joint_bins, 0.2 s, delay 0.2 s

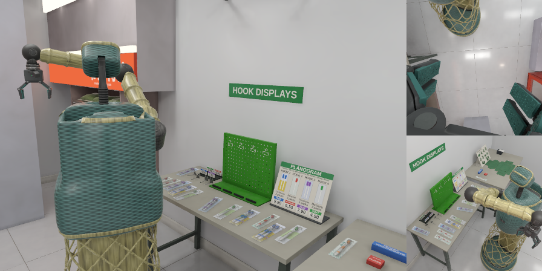R joints 124 -4 106 93 125 99 -75, 396 313 646, 0 0 -100, 0 100 0, 112. Torso joints 696. Base. Camera -1374 82 798, 91 -36 -21, -37 -93 2

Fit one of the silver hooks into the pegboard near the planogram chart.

128 128 128 128 128 128 128 255 128 166 128 128
